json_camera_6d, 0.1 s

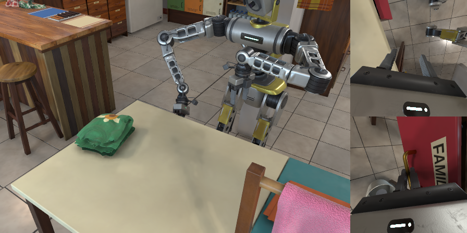R 29 59 1578, -6 99 -10, -44 -12 -89, 10. L 286 -78 1345, 0 83 56, 83 -31 46, 62. Base. Camera 1659, 1 -83 -56
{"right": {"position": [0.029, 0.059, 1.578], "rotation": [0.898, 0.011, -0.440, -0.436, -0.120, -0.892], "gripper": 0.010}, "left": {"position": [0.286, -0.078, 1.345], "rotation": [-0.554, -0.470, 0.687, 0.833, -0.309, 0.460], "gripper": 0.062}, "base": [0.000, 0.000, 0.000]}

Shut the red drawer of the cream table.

{"right": {"position": [0.029, 0.060, 1.577], "rotation": [0.895, 0.011, -0.447, -0.442, -0.129, -0.888], "gripper": 0.025}, "left": {"position": [0.286, -0.078, 1.346], "rotation": [-0.554, -0.470, 0.687, 0.833, -0.309, 0.460], "gripper": 0.062}, "base": [0.000, 0.000, 0.000]}
